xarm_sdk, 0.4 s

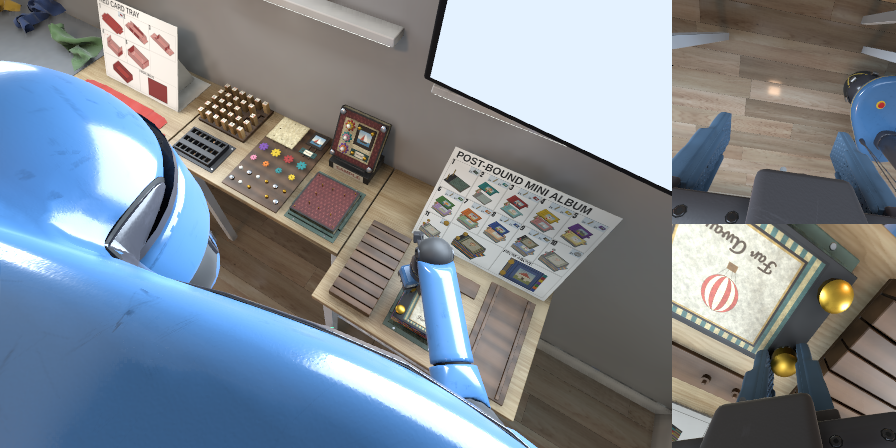R 422 4 77, 0 0 -100, -70 71 0, 24. L 258 698 200, 0 0 -100, 0 -100 0, 94. Base. Camera 85 35 938, 40 25 -88, 54 -84 0
right.set_servo_cartesian([422.1, 4.3, 77.4, 179.9, -0.1, -135.4])
right.set_gripper_position(215)
left.set_servo_cartesian([258.0, 697.9, 200.1, 180.0, 0.0, 0.0])
left.set_gripper_position(850)
base.move(0.0, 0.0, 0.0)

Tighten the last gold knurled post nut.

right.set_servo_cartesian([421.8, 4.1, 78.0, 180.0, -0.1, -132.7])
right.set_gripper_position(351)
left.set_servo_cartesian([257.8, 697.9, 200.1, 180.0, 0.0, 0.0])
base.move(0.1, 0.0, 0.0)
